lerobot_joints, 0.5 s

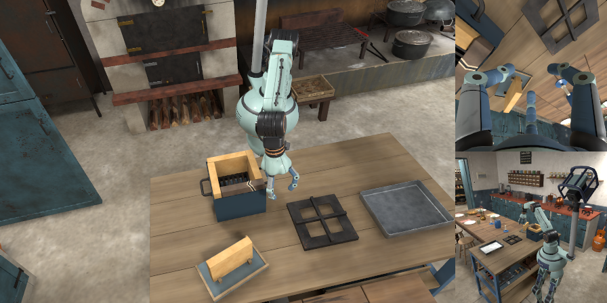R joints 111 50 61 14 63 -46, -218 -649 226, 6 -17 -98, 34 -92 19, 62, tips 0 -39 147, 34 20 147, -34 19 146. Torso joints 307. Base. Camera -434 -1235 1006, 7 72 -69, 98 -18 -8
{"j1.pos": 111.0, "j2.pos": 50.4, "j3.pos": 61.3, "j4.pos": 13.7, "j5.pos": 62.6, "j6.pos": -46.2, "grip.pos": 44, "thumb_x.pos": 0.0, "thumb_y.pos": -39.0, "thumb_z.pos": 146.6, "index_x.pos": 33.7, "index_y.pos": 19.7, "index_z.pos": 146.5, "middle_x.pos": -33.5, "middle_y.pos": 19.5, "middle_z.pos": 146.5, "t1.pos": 306.6, "forward.pos": 0.0, "left.pos": 0.0, "turn_left.pos": 0.0}

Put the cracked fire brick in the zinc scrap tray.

{"j1.pos": 117.7, "j2.pos": 52.0, "j3.pos": 58.4, "j4.pos": 6.0, "j5.pos": 70.9, "j6.pos": -33.8, "grip.pos": 43, "thumb_x.pos": 0.0, "thumb_y.pos": -39.3, "thumb_z.pos": 146.5, "index_x.pos": 33.8, "index_y.pos": 19.9, "index_z.pos": 146.5, "middle_x.pos": -33.6, "middle_y.pos": 19.6, "middle_z.pos": 146.4, "t1.pos": 306.6, "forward.pos": -0.1, "left.pos": 0.0, "turn_left.pos": 0.0}
